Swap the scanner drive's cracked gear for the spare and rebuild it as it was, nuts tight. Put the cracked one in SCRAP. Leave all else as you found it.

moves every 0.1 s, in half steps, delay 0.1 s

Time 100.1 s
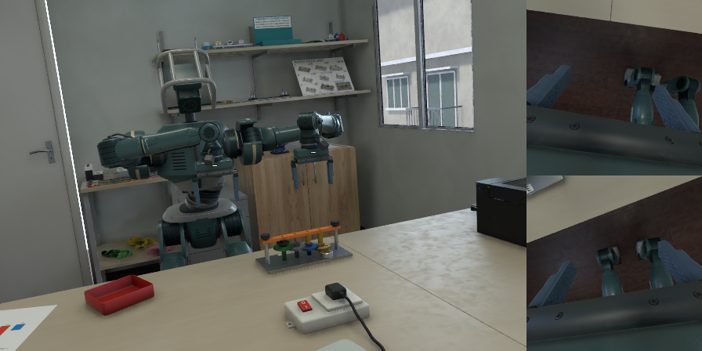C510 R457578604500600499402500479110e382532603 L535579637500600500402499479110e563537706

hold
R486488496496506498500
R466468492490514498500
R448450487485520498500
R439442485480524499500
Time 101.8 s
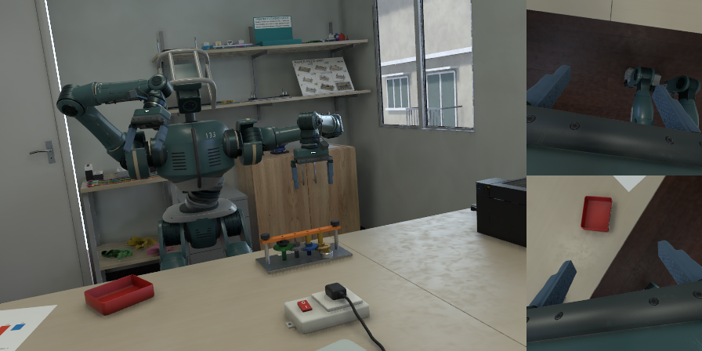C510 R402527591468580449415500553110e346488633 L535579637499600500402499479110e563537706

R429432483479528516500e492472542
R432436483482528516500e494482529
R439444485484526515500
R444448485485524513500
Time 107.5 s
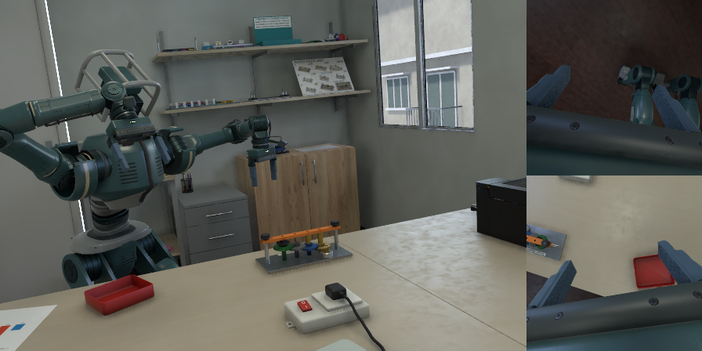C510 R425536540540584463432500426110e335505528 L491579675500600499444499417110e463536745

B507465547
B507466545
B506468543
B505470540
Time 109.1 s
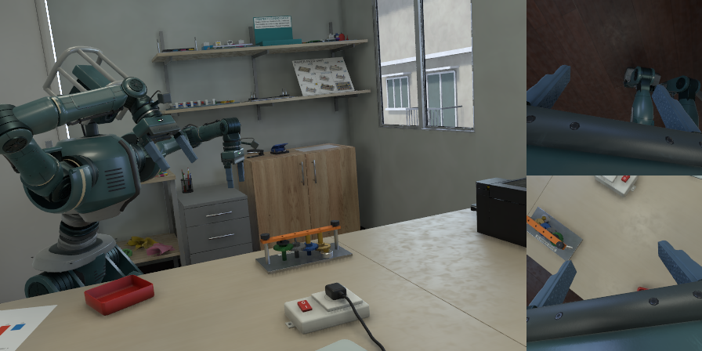C510 R445536530550584477458500409110e364505492 L467579680500600500472500404110e419536737

hold
hold
R485512474501506501460
R469526447501512504460
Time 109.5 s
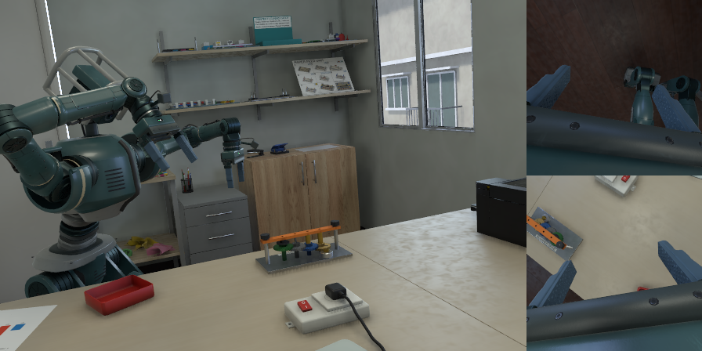C510 R444537529549584476457500410107e363506491 L467579680500600499472499404110e419536737

R459534430503516506460
R456536424504518507460
R452538419504518507460
R451540415504520507460
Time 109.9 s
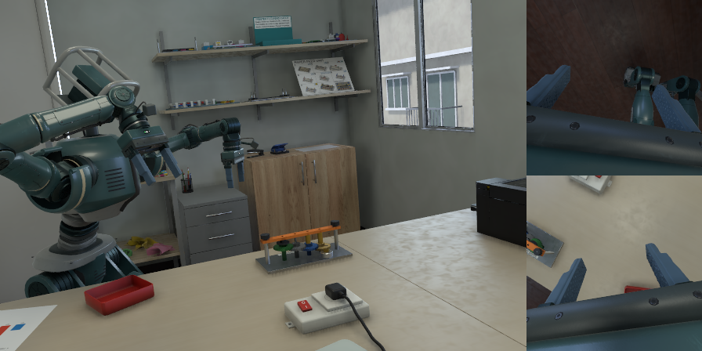C510 R435544513543586473446500416071e353517485 L467579680500600499472499404110e419536737

R448542412504522507500
R447544408505522506500
R443546403505522506500
R443546400505524509500
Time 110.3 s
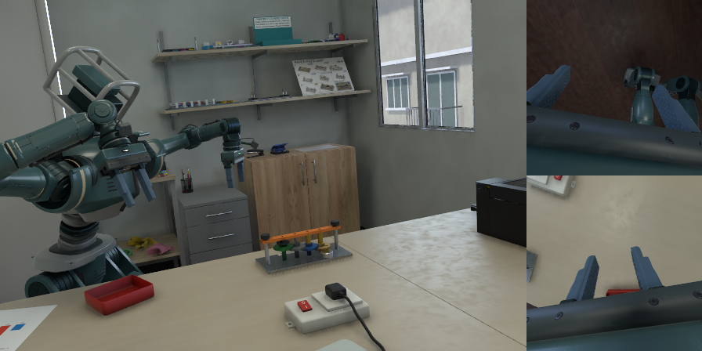C510 R423555491533590470432501426040e341532482 L467579680500600499472499404110e419536737

R442546399505524509500
R441548397505524506500
R438550394505524506500
R439548393505524506500e465554512 Le500498500
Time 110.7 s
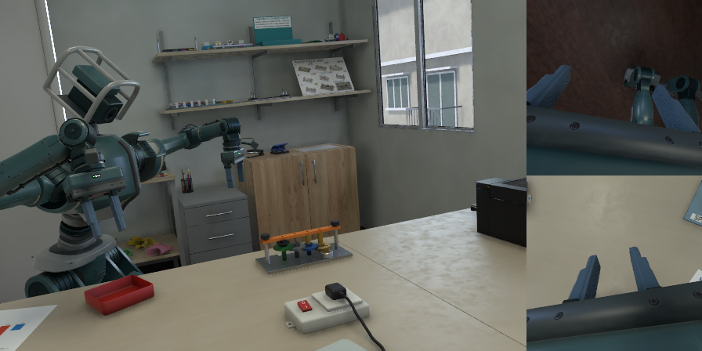C510 R412564472525592470422500438040e330545484 L467579680500600499472499404110e419536737

R441548395505526506500e475548511
R442548396507526505500
R439548396508524506500
R439548396508524506500
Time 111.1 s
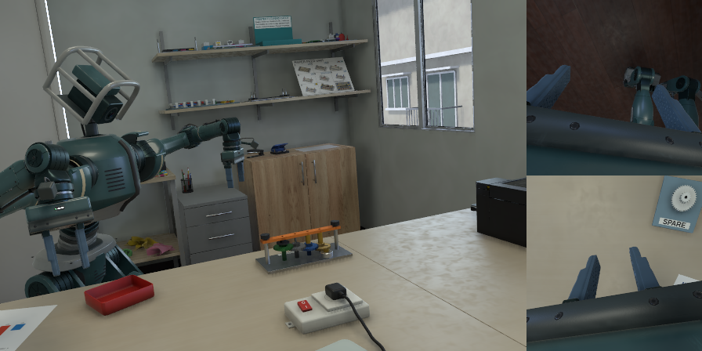C510 R399574450515595472412500453040e325553486 L467579680500600499472499404110e419536737

R443546398507524505500e497508503
R443546398505524503500
R445544402505522503500
R444542405505522503500
